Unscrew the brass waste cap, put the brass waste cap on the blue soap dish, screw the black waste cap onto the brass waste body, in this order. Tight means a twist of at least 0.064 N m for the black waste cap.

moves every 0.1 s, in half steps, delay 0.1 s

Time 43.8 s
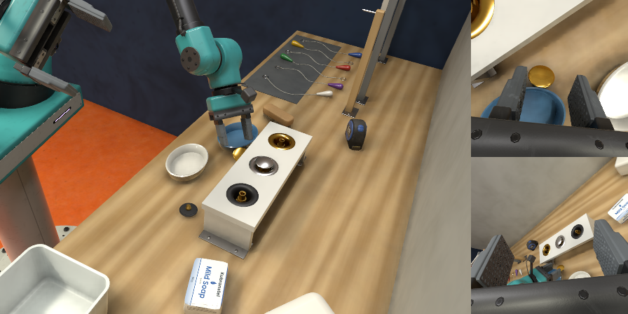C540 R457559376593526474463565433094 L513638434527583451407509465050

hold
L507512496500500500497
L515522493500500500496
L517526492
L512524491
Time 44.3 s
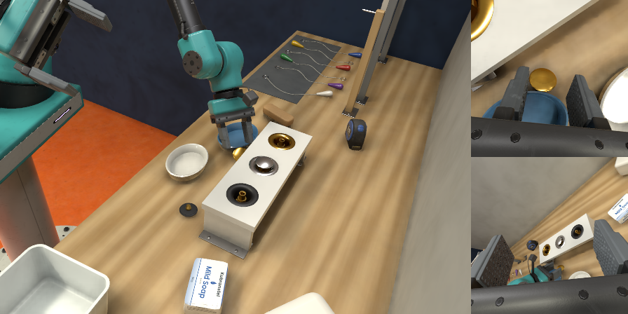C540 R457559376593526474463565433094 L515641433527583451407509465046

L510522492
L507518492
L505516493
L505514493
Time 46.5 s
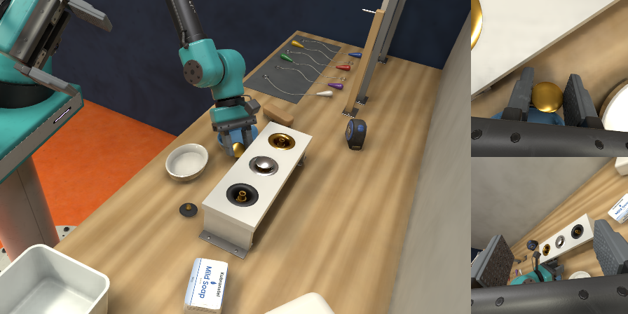C540 R457559376593526474463565433094 L514641430527583451407509465036

L495478515498502500500
L501482533498504500500
L505488542496504499500
L507494550496504499500
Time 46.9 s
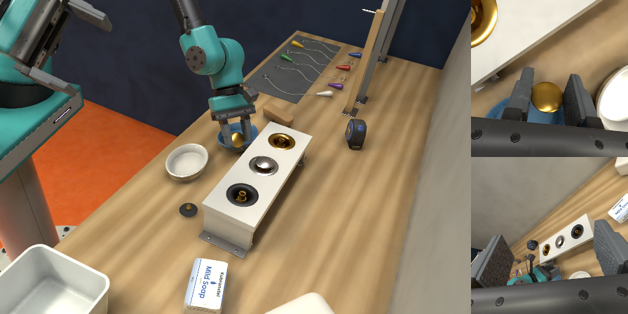C540 R457559376593526474463565433094 L514637436526582449406509466036

L509498549498504498500
L509502551498506498500
L508504545
L505502530498502500500
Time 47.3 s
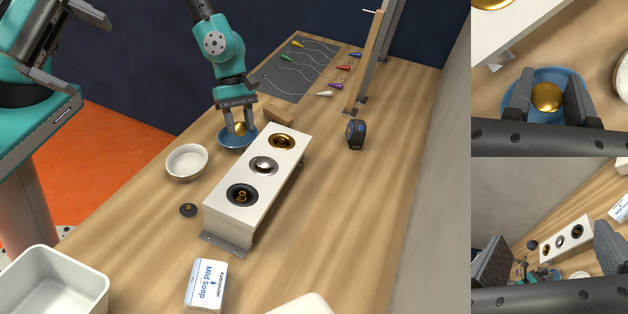C540 R457559376593526474463565433094 L516637447525581447405509469036

L500500510
hold
hold
L500514500
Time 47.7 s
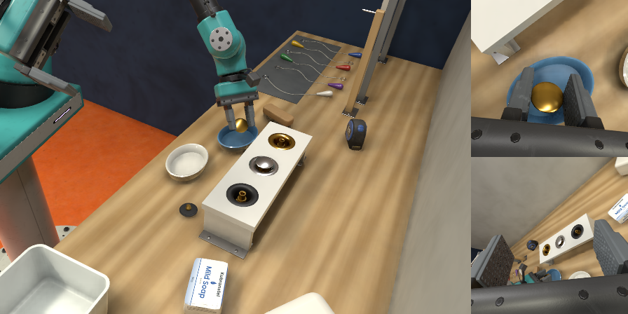C540 R457559376593526474463565433094 L516637448525581446405509469036

L500526500
L500528500
L500522500
L500520500
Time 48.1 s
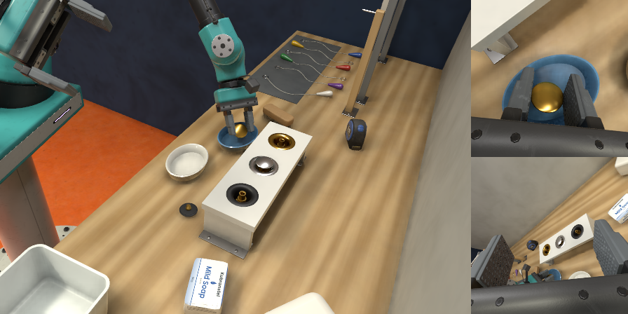C540 R457559376593526474463565433094 L516643448525581446405509469036

L500518500500500500510
L500512500500500500507
hold
hold
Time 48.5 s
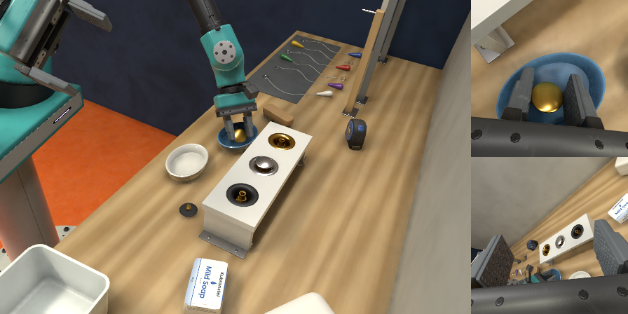C540 R457559376593526474463565433094 L516645448525581446405509469036

hold
hold
hold
hold
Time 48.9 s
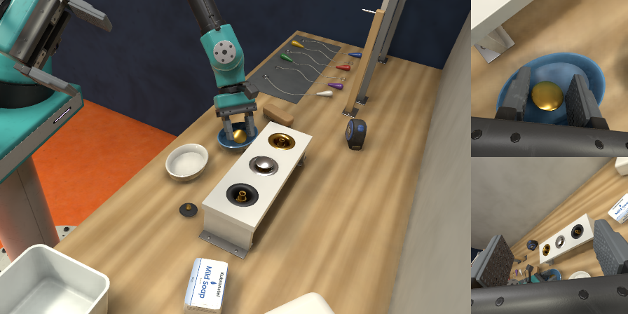C540 R457559376593526474463565433094 L516645448525581446405509469043

R508522507497498505490 L499478504
R515546511494496511479 L496454509
R522566516490492519500 L493434514497498505500
R527578519486490521479 L490422512493494514504
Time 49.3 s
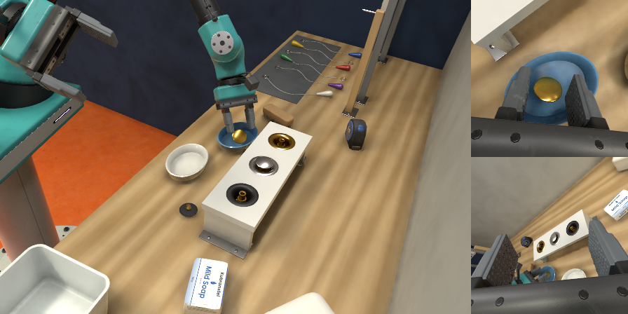C540 R460568378591532476460558429075 L515637450524580446405507469043

R532594524479486525500 L489408507484490528500
R533604528473480526487 L487400495477490544508
R537612529472476529500 L490402482473492553500
R537610527471476527490 L490412472473498555505
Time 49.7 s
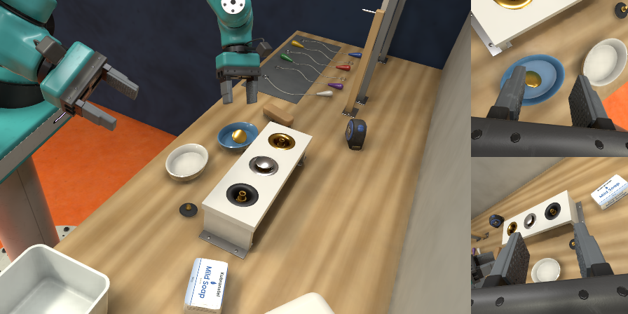C540 R467590383587546481462536415053 L513616449506576435411475463053

R539610526469474527500 L492420463473504555500
R539610526471474525500 L493422459475508553500
R541608520476476522500 L494428456479512544500
R544602513480480519500 L495430458481514535500
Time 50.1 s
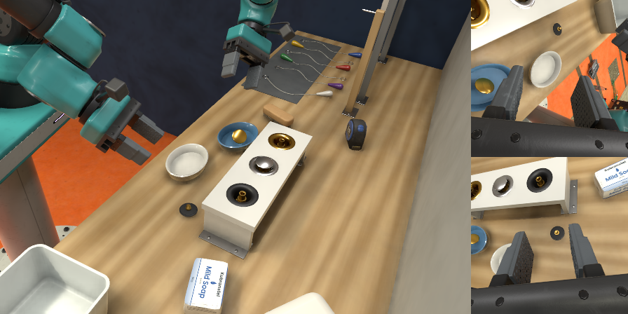C540 R476614389580558486475511404044 L511599441477560424425439474058

R546590504485486516500 L497436460485512524500
R542578497490492512500 L499446467489510513503
R538564494 L497468478493506506500
R532548495497500503500
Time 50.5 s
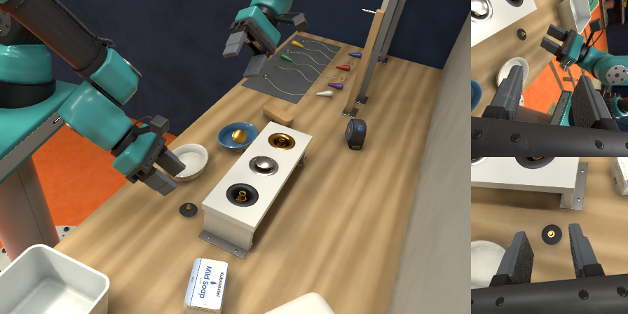C540 R485632389576564486482501402044 L510588434465551421432429484061

R518526496
R504508499500500500500 L502500500
hold
hold
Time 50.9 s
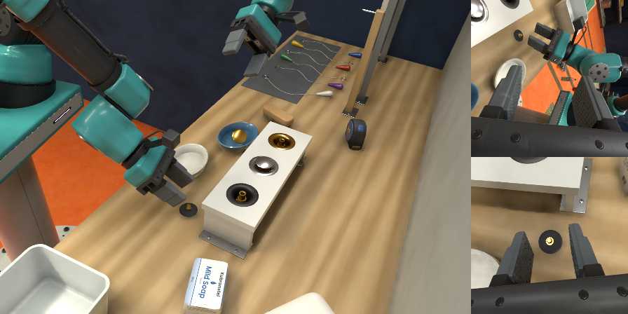C540 R487635388575564486481500402044 L511588434465550421432428485061

hold
hold
R513512501500500500489
R525524503500500500481
R523528503
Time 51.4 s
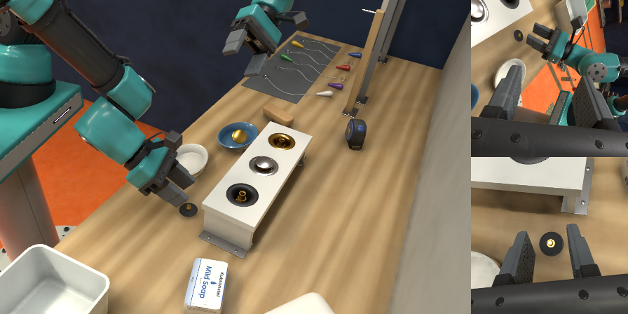C540 R490638388575564486481500402031 L511588434465550421432428485061

R515524503500500500489
R508522500
R504518499
hold
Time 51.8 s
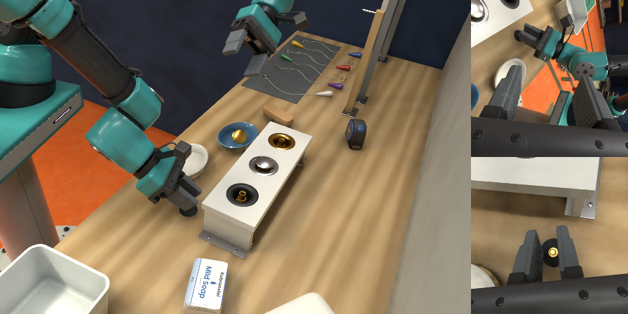C540 R492642389575564486481500402020 L511588434465550421432428485061

hold
hold
R500502500500500500480
hold
R500500500
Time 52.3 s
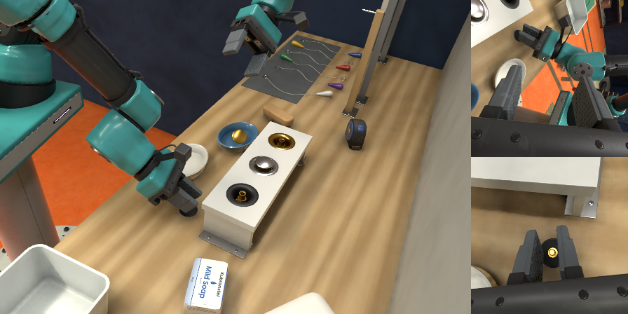C540 R492643389575564486481500402014 L511588434465550421432428485061

hold
hold
hold
hold
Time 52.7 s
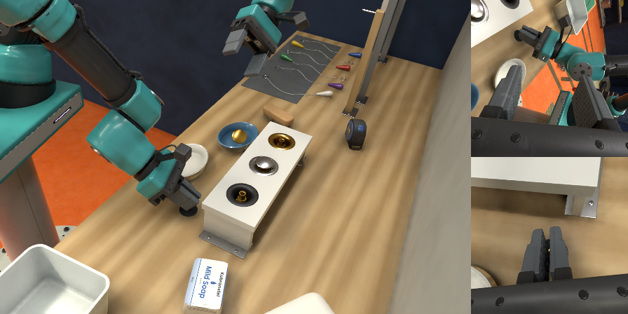C540 R492643389575564486481500402007 L511588434465550421432428485061

hold
R500478500
R500454502502502500500
R502438508512506499500
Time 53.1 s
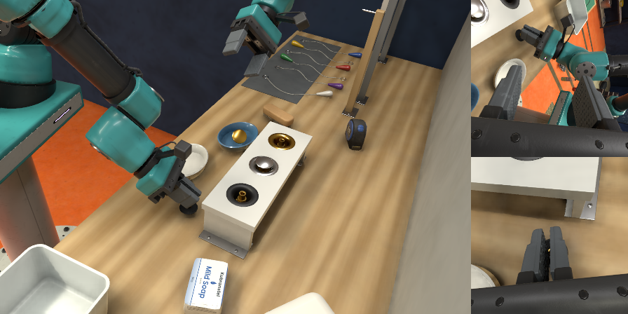C540 R492638389575564486481501402007 L511588434465550421432428485061

R505436511525512501500
R508442517540518503500
R511456522550522505500
R511468520548518502500
